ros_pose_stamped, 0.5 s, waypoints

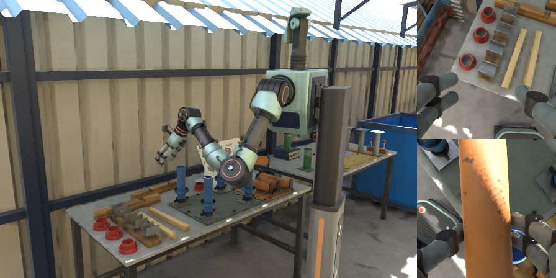R 408 -307 275, 27 20 -94, 61 -79 0, 40, tips 0 -28 145, 12 29 147, -12 28 147. L 501 318 418, 52 0 -85, 0 -100 0, 62, tips 0 40 145, 12 -39 146, -12 -39 146. Base. Camera -375 1449 827, 50 -84 -22, -86 -51 1
right_pose: {position: {x: 0.4085, y: -0.3070, z: 0.2755}, orientation: {x: -0.933, y: -0.318, z: -0.161, w: 0.055}}
right_gripper: {position: 0.0396}
right_thumb: {thumb_x: 0.0000, thumb_y: -0.0279, thumb_z: 0.1449}
right_index: {index_x: 0.0115, index_y: 0.0293, index_z: 0.1467}
right_middle: {middle_x: -0.0115, middle_y: 0.0281, middle_z: 0.1466}
left_pose: {position: {x: 0.5015, y: 0.3182, z: 0.4178}, orientation: {x: -0.963, y: -0.001, z: -0.271, w: 0.000}}
left_gripper: {position: 0.0616}
left_thumb: {thumb_x: 0.0000, thumb_y: 0.0401, thumb_z: 0.1454}
left_index: {index_x: 0.0115, index_y: -0.0386, index_z: 0.1464}
left_middle: {middle_x: -0.0115, middle_y: -0.0387, middle_z: 0.1464}
base: {forward: 0.0000, left: 0.0000, turn_left: 0.000}

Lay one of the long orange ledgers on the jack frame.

right_pose: {position: {x: 0.4191, y: -0.1854, z: 0.1785}, orientation: {x: -0.798, y: -0.577, z: -0.138, w: 0.102}}
right_gripper: {position: 0.0246}
right_thumb: {thumb_x: 0.0000, thumb_y: 0.0008, thumb_z: 0.1337}
right_index: {index_x: 0.0115, index_y: 0.0036, index_z: 0.1385}
right_middle: {middle_x: -0.0115, middle_y: 0.0058, middle_z: 0.1397}
left_pose: {position: {x: 0.5014, y: 0.3201, z: 0.4172}, orientation: {x: -0.963, y: -0.001, z: -0.271, w: -0.001}}
left_gripper: {position: 0.0619}
left_thumb: {thumb_x: 0.0000, thumb_y: 0.0404, thumb_z: 0.1454}
left_index: {index_x: 0.0115, index_y: -0.0389, index_z: 0.1464}
left_middle: {middle_x: -0.0115, middle_y: -0.0390, middle_z: 0.1465}
base: {forward: 0.0002, left: 0.0000, turn_left: 0.000}
